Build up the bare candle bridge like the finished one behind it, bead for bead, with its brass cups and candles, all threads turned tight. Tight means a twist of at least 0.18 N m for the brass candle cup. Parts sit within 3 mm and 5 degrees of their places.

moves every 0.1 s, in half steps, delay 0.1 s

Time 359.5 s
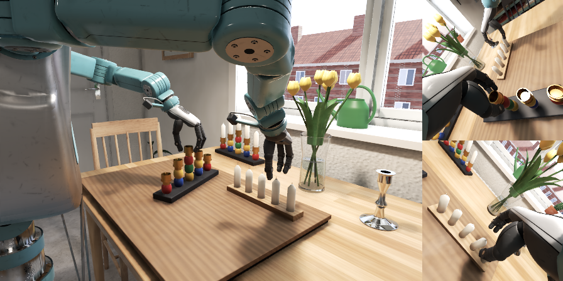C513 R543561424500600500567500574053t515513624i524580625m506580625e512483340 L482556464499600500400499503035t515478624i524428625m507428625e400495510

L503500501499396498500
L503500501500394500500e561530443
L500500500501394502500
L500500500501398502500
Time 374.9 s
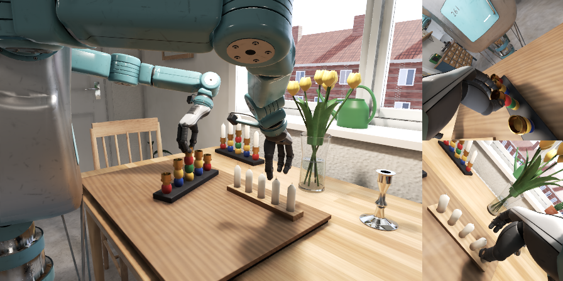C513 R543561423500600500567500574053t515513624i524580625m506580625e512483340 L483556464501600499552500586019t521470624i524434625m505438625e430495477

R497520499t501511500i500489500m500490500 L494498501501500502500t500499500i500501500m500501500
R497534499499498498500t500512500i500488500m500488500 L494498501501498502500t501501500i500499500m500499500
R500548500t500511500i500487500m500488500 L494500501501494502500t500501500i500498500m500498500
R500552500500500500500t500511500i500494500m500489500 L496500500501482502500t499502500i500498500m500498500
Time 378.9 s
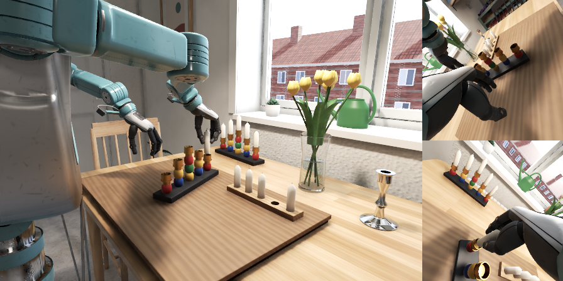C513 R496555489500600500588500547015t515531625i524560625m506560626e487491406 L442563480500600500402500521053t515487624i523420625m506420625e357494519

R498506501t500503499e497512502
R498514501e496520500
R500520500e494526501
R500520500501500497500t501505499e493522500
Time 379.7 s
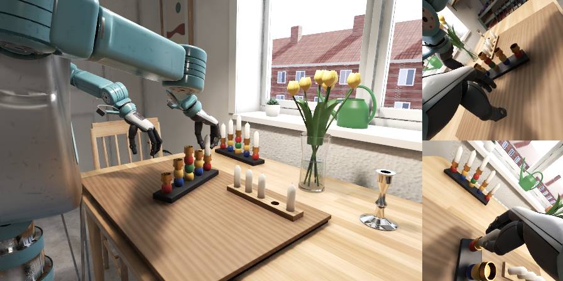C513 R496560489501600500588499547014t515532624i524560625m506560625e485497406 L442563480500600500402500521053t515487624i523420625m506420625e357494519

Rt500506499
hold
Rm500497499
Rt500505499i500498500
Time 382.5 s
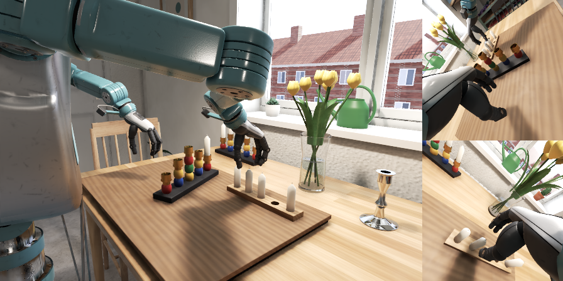C513 R528561443501600500588499547052t515513625i524580625m506580625e511496360 L442563480500600500402500521053t515487624i523420625m506420625e357494519

R500514500498498501500t500507500i500495500m500495500
R500530500499498503500t500513500i500489500m500490500
R500546500t500514500i500488500m500488500
R500552500t500512500i500488500m500488500
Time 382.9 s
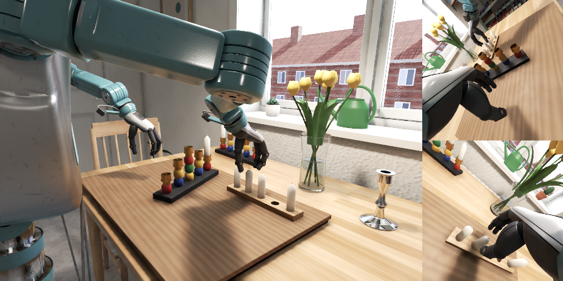C513 R528565443500600500588501547038t515521625i524573625m506574625e510497360 L442563480500600500402500521053t515487624i523420625m506420625e357494519

R498550501t500502500i500497500m500497500
R498542501t501510497i499494499m500495498e494516509
R500528500t500501500i500497500m500498500
R500514500t500503500i500495500m500496500
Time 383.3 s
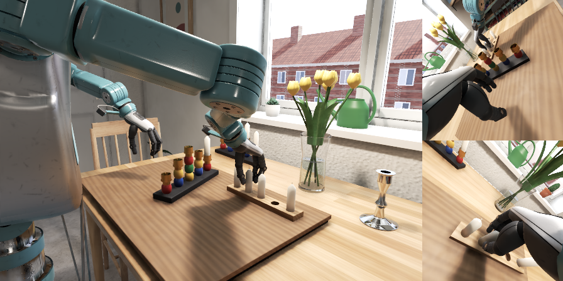C513 R528575443499600500588501547019t515531624i524565625m506565624e509502362 L442563480500600500402500521053t515487624i523420625m506420625e357494519

R500506500t500500501m500497501
Rt501508498i499496499m500497499
Rt502522492i498490496m500491496
Rt503530487i498486495m499487494
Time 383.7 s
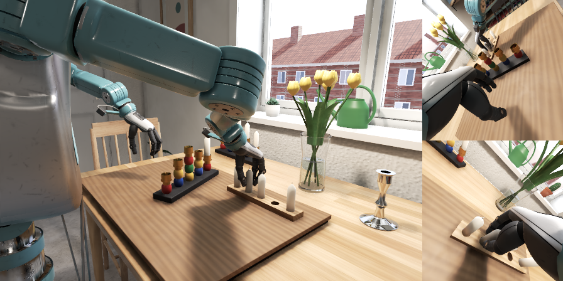C513 R528576443500600500588500547015t515533624i524561625m506563625e508503362 L442563480500600500402500521053t515487624i523420625m506420625e357494519

Rt502524490i498487496m500488495
R500496500t502522491i498488496
R500480500t502519493i498489496m500489495
R500456500500502500500t501516494i498491497m499491496
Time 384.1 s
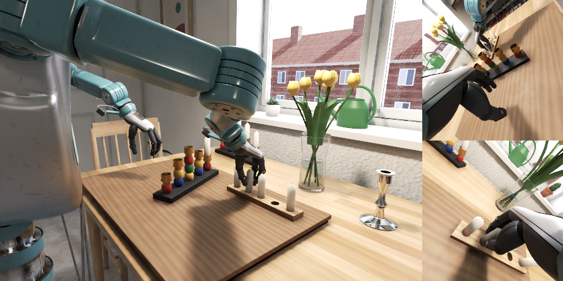C513 R528576443499600500588501547012t516535623i524561625m506562625e508503362 L442563480500600500402500521053t515487624i523420625m506420625e357494519

R495432503500510500500t501513495i498493497m499493497
R491414508500518500500t501511497i498494498m500494498e509460511
R478406521500522500500t501509497i499494498e505458527
R464410534500522500500t501511497e498464546
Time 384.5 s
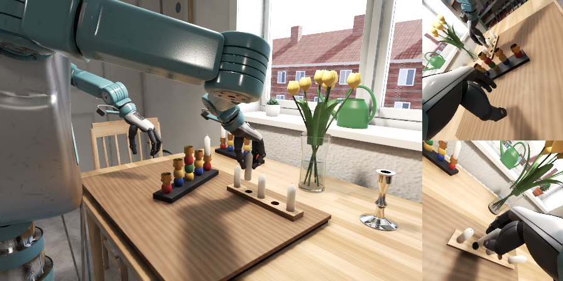C513 R527561444500600500592500539013t515534624i523561625m506562625e510497362 L442563480500600500402500521053t515487624i523420625m506420625e357494519

R445426548500524500500e488474568
R432446558498524501500e478482586
R425466565498524501500e465492596
R420480568499524498500e455500598
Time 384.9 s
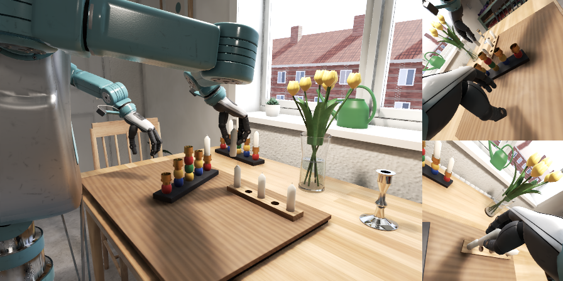C513 R514547455499600500597501523013t515534624i524561625m506562625e508491375 L442563480500600500402500521053t515487624i523420625m506420625e357494519

R419490571499524498500t500510497e442504601
R419496571500524500500t500509497i499495498e435506596
R427500564500522500500m500495498e432506584
R435506554500518500500e434506571
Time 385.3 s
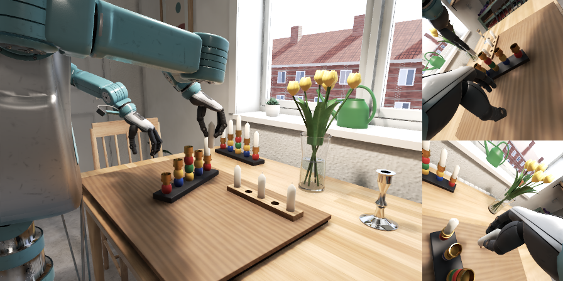C513 R500545468500600500600500508013t515534624i524561625m506562625e496492396 L442563480500600500402500521053t515487624i523420625m506420625e357494519

R455514537502512499500t501511497
R474518523502508499500t501513496i499494498m500493497
R490514511i498493498
Rt501513496
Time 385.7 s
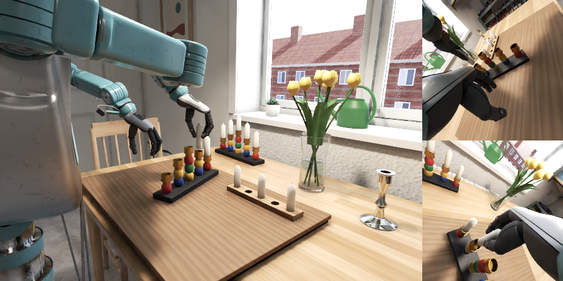C513 R490547476500600500600500497013t515534624i524561625m506562625e485494407 L442563480500600500402500521053t515487624i523420625m506420625e357494519

hold
hold
R500502500
R499508498
R499514498t501512496i499494498
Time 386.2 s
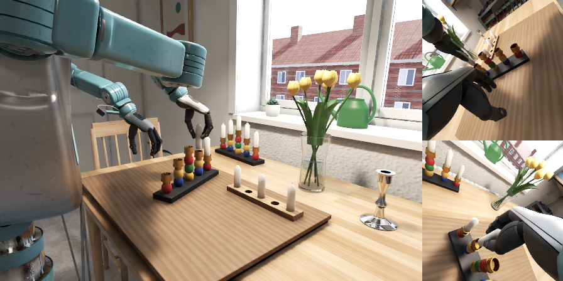C513 R489548477500600500600500497013t515534624i523561625m506562625e485494407 L442563480500600500402500521053t515487624i523420625m506420625e357494519

R500520500
R500522500
R500520500
R500514500
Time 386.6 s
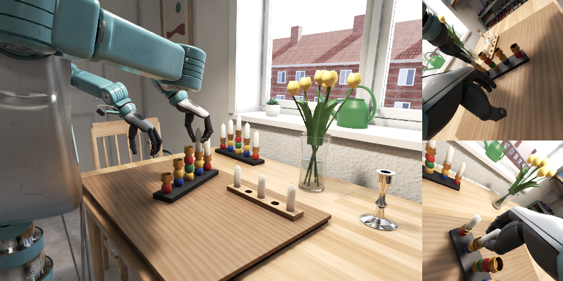C513 R489552477500600500600500497013t515534624i524561625m506562625e484496407 L442563480500600500402500521053t515487624i523420625m506420625e357494519

R500510500
R500506500
R500502500498502501500
hold
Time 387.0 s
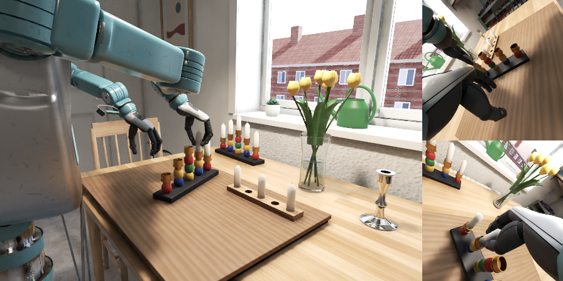C513 R489554477500600500600500497013t515534624i524561625m506562625e484497407 L442563480500600500402500521053t515487624i523420625m506420625e357494519

R500500500500500500500
hold
hold
R500500500500502500500t500506498i500497499m500497499
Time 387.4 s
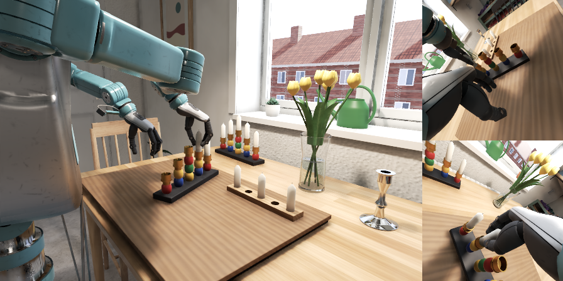C513 R489554477500600500600500496013t515534624i524561625m506562625e483497407 L442563480500600500402500521053t515487624i523420625m506420625e357494519

R500500500500504500500t499500500i500499500m500499500
Rt500499500i500501500m500501500
R500496500t500499500i500502500m500502500
R500478500t500499500i500503500m500503500
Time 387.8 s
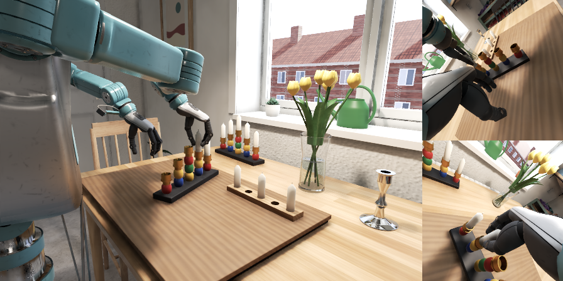C513 R489554477500600500600500495016t515532624i524561625m506563625e483498408 L442563480500600500402500521053t515487624i523420625m506420625e357494519

R502456499t500498500i500503500m500503500
R505432497500498500500t500491500i500509500m500508500e517458497
R513420490t500485500i500514500m500513500e527438490
R536438466500496500500t500485500i500514500m500513500e547448466
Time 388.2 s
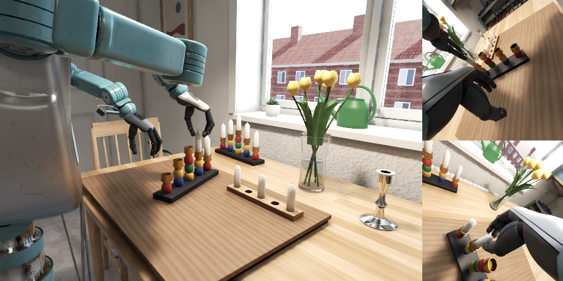C513 R490543476500600500600500496027t515527624i524568625m506569625e485493407 L442563480500600500402500521053t515487624i523420625m506420625e357494519

R560470444500492500500t500489500e564474440
R575502431498492501500e568496423
R576524430498492501500i500502500e561508420
R573538432498492501500e553514418
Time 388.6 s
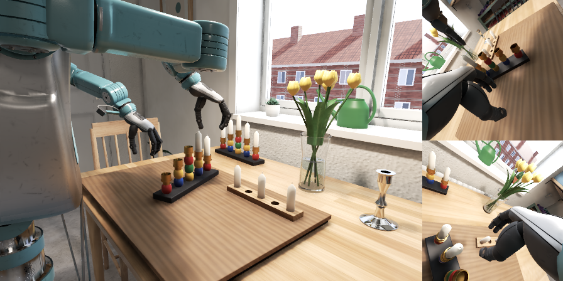C513 R502538464500600500600500500051t515514624i524579625m506580625e497486397 L442563480500600500402500521053t515487624i523420625m506420625e357494519

R573540432500492500500e544516419
R573542432500492500500e537514419
R573544432500492500500e530522418
R574542433500492500500
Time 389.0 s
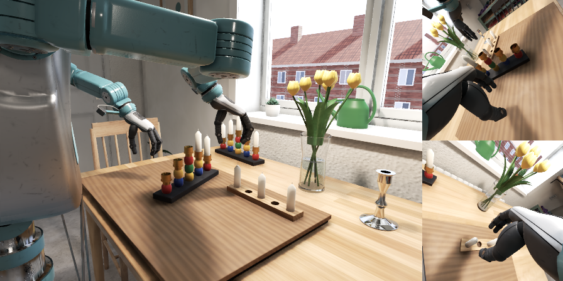C513 R518547450500600500600500507052t515513624i524580625m506580625e507489379 L442563480500600500402500521053t515487624i523420625m506420625e357494519

R572542434500492500500
R564542440500492500500
R553542449500494500500
R536536466
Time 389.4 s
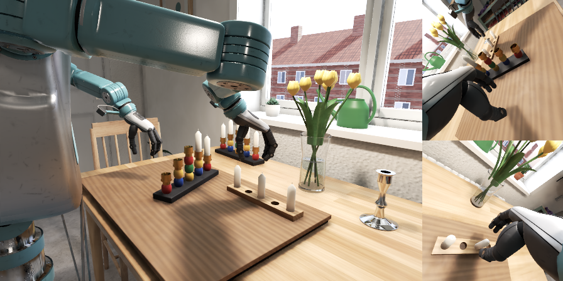C513 R530555438499600500599501512052t515513624i524580625m506580625e511493363 L442563480500600500402500521053t515487624i523420625m506420625e357494519

R519532481500498500500
R509518492
R503506498
hold
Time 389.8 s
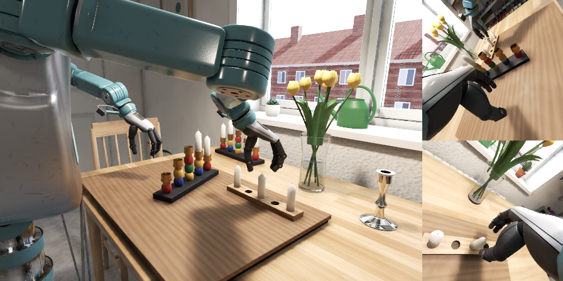C513 R536561433499600500599501514052t515513624i524580625m506580625e511496358 L442563480500600500402500521053t515487624i523420625m506420625e357494519

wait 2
R498514501t500504500i500497500m500498500
R498530501499500498500t500509500i500492500m500492500
R498546501t500512500i500488500m500488500e495516510
R498552501t500511500i500489500m500488500e495518510
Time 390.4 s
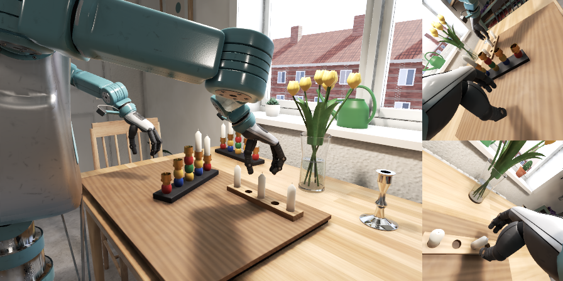C513 R536564433500600499599500514046t515516624i524577625m506578625e510497359 L442563480500600500402500521053t515487624i523420625m506420625e357494519

R500550500t500510500i500489500m500488500
R500540500t500509500i500496500m500495500
R498528501t500503500i500496500m500495500
R500516500t500503500i500497500
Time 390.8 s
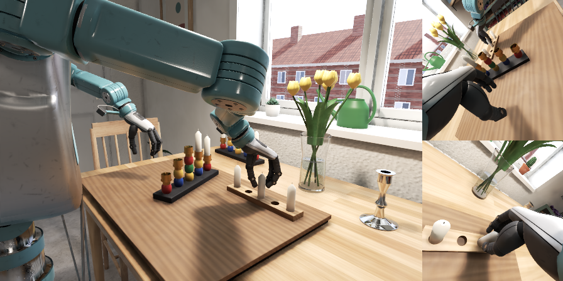C513 R536573433500600499599500514022t515528624i524565625m506564625e509502361 L442563480500600500402500521053t515487624i523420625m506420625e357494519

Rt501505498i499497499m500496499
R500502500t502517494i498492497m500492496
Rt502516495i499494498m500493497
Ri499493498m500493497
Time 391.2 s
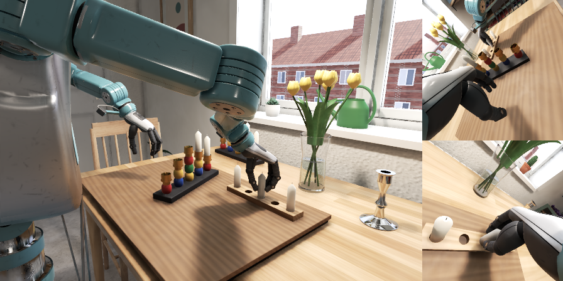C513 R536576433500600499599500514014t515532624i524562625m506561625e509503361 L442563480500600500402500521053t515487624i523420625m506420625e357494519

Rt501516494i499492497m500492496
R500496500t501517494i498491497m500491496
R500478500
R496458500
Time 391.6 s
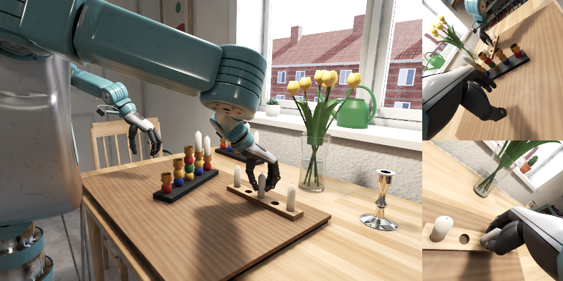C513 R535576433500600499599500514013t516534623i524561624m506561624e509503361 L442563480500600500402500521053t515487624i523420625m506420625e357494519

R470446509
R442442520t501515495i499492498m499492497e505476511
R417448525t501516495m499491497e500480523
R405456528500500500500t501518493i499490497m499490496e496488535
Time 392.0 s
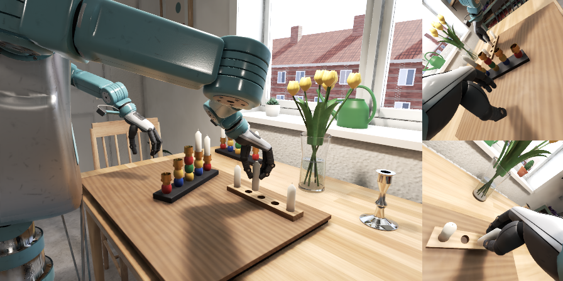C513 R529566435500600500599500514013t516533623i524562625m506561624e510499361 L442563480500600500402500521053t515487624i523420625m506420625e357494519

R401462530t501520493
R401462530i498489497m500490496
R401462530t501518494i498490497
R401462530t500516494i498491497m500491496e480496564
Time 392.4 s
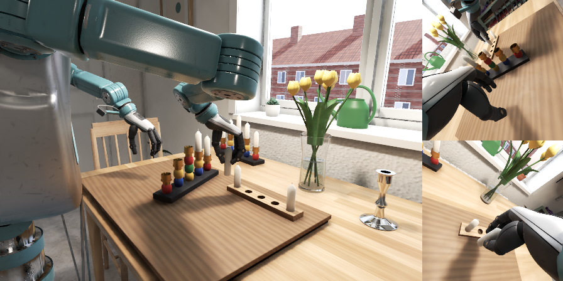C513 R509557441500600500599500514012t515534623i524561625m505560625e508497370 L442563480500600500402500521053t515487624i523420625m506420625e357494519

R401462530t500514496i498492498m500492497e476490569
R401464530t500511496i499494498m500494497e474474572
R406468527t500510497m500494498e471456574
R419478524t500509497i499496498m500495498e469452568
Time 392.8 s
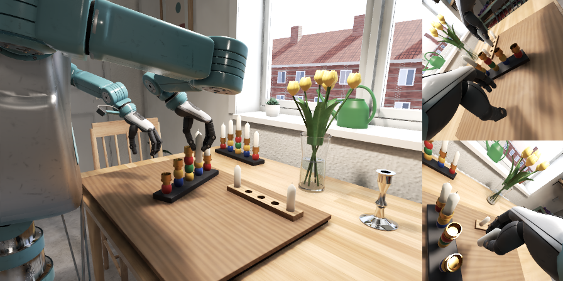C513 R488549448500600500599500514013t515533624i524561625m506560625e503495384 L442563480500600500402500521053t515487624i523420625m506420625e357494519

R442494517t500508498i499496499e475462551
R464508510m500496498e482474532
R484508505t500510497i499495499m500495498e491486515
hold
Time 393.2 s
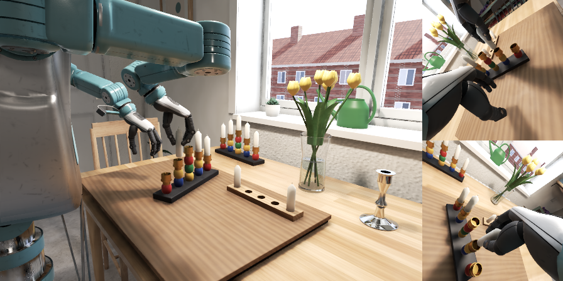C513 R475547451501600500599499514014t515532624i524561625m506560625e498487395 L442563480500600500402500521053t515487624i523420625m506420625e357494519

hold
Rt500509497
hold
R500502500
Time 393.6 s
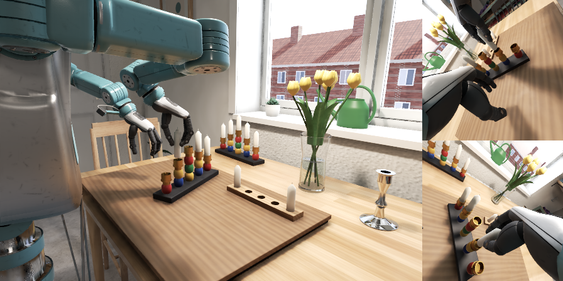C513 R474548452500600500599500514014t515532624i524561625m506560625e497486396 L442563480500600500402500521053t515487624i523420625m506420625e357494519

R500506500
R500510500t500511497i499495498
R500516500t500512497m500494498
R500520500i499494498
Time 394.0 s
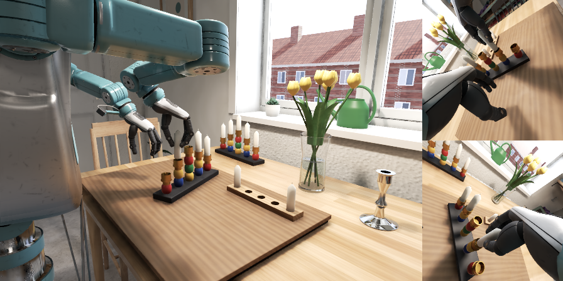C513 R474549452500600500599500514014t515532624i524561625m506560625e497487396 L442563480500600500402500521053t515487624i523420625m506420625e357494519

R500522500
R500518500
R500514500t501510497i499495498
R500508500t501508498i499496499m500495498
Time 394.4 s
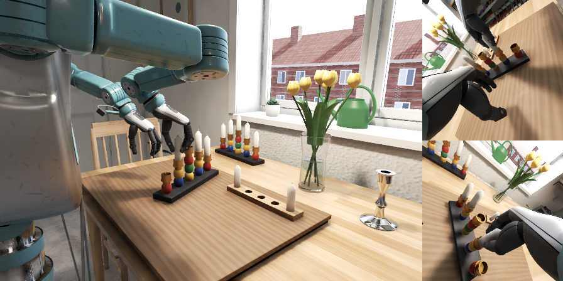C513 R474552452500600500599500514013t514533624i524561625m506561625e497489396 L442563480500600500402500521053t515487624i523420625m506420625e357494519

R500504500
Rt500507498i499497499m500496498
hold
Rt500507498
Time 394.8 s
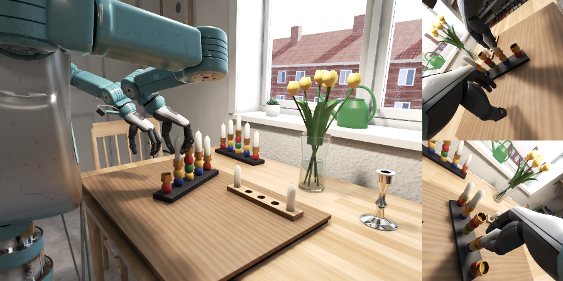C513 R474554452500600500599500514014t515532624i524561625m506560625e497490396 L442563480500600500402500521053t515487624i523420625m506420625e357494519

Rt500505499i499498499m500497499
Rt500502500i500499500m500499500
R500500500500502500500t500499500i500501500m500501500
Rt500499500m500502500
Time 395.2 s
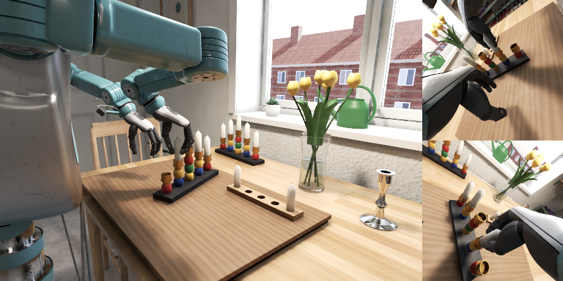C513 R474554452500600500599500514015t514531624i524561625m506561625e497490396 L442563480500600500402500521053t515487624i523420625m506420625e357494519

R500498500t500498500i500502500m500502500 L500496500
R500480500t500498500i500503500m500503500 L503478498
R500458500t500495500i500506500m500507500e506470499 L510458496500498500500
R503432498500498500500t501490500i500511500m500512500e510436496 L531440490500496500500
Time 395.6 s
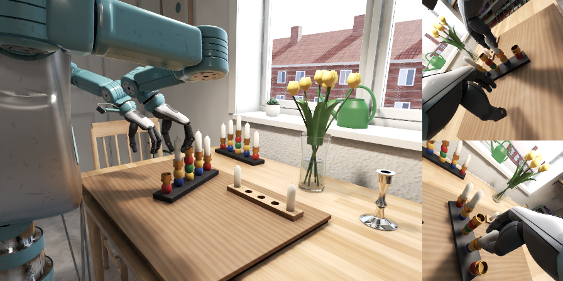C513 R474551452500600500599500513020t514529624i524564625m506564625e497489396 L442560480500600500402500520053t515487624i523420625m506420625e357493519

R513420494500492500500t501485500i500515500m500515500e517424485 L554430481500496500500
R542434481500486500500e534440453 L578440473500494500500
R572460465500480500500e548462421 L593456468500494500500
R590488456500478500500e551480400 L603470465500494500500
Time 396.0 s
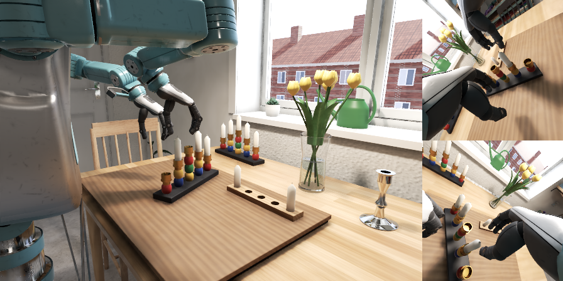C513 R480537449500600500598500520049t515515624i524579625m506579625e501477392 L455547476500600500401500517053t515487624i523420625m506420625e368490520

R593510452500476500500e545494395 L605480461500494500500
R591524453500476500500e540514389 L606490463500494500500
R592530455500476500500 L606496463500496500500
R592532455500478500500 L606498463500496500500
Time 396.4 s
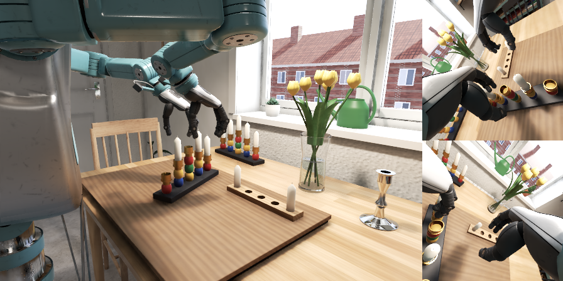C513 R500539439500600500593500537052t515513624i524580625m506580625e511475370 L477544468499600500401499513053t515487624i523420625m506420625e391489515

R589532454500478500500 L605500464501494497500
R589532454500478500500 L606506466501494497500e588502437
R592532455500476500500 L606514466501494497500e584504427
R592534455500476500500 L603528465502494499500e579512419
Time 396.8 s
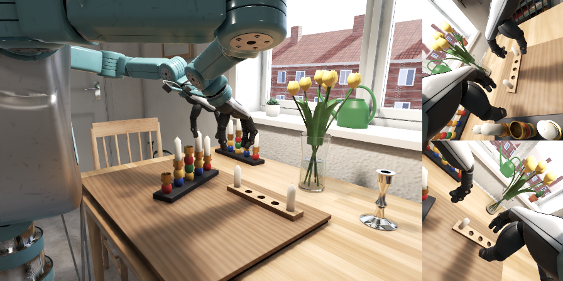C513 R519546430500600500586500552052t515513624i524580625m506580625e513479349 L499544460499600500400499509053t515487624i523420625m506420625e411490503

R590532456502478499500 L595542467e570522412
R589532454500478500500 L576558474499496498500
R588530455500478500500 L554566485501494497500
R581532460502478499500e495502477 L531562493
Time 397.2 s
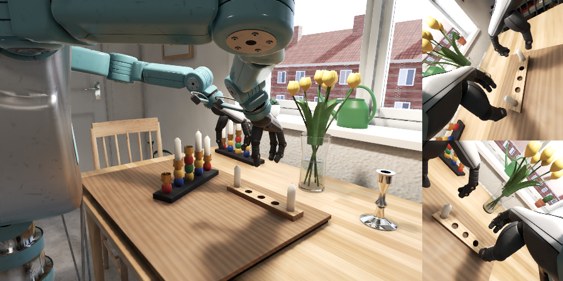C513 R538553420499600500576501565052t515513624i524580625m506580625e512481336 L518553454499600499400499505052t515487624i523420625m506420625e426494485

R569534467502480499500 L512548497
R546532479500486500500 L503526501
R523528488 L499510503
R510516496499498498500
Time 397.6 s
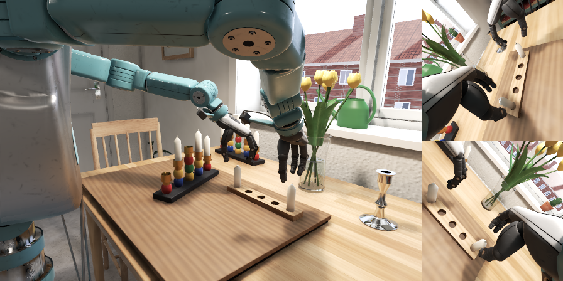C513 R550560414499600500567500574052t515513624i524580625m506580625e511482333 L520561453500600500400500504052t515487624i523420625m506420625e429499478

hold
hold
hold
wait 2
L500514500500498500500t500494500i500506500m500505500
